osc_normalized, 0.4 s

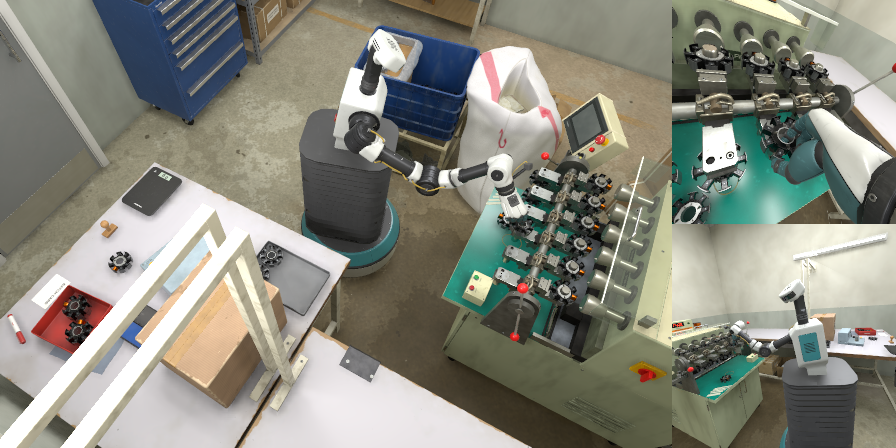R 688 -334 974, 26 11 -96, 53 -84 5, 12, tips 16 28 124, 16 65 125, 6 45 63, -10 43 56, -22 42 51. Base. Camera 229 -1410 2469, -11 52 -85, 98 21 0

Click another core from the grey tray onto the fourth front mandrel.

[0.060, -0.016, -0.092, 0.000, 0.000, 0.000, 1.00, 0.000, 0.000, 0.000, 0.000, 0.000, 0.000, 0.000, 0.000, 0.000, 0.000, 0.000, 0.000, 0.000, 0.000, 0.000, 0.000, 0.000, 0.000]
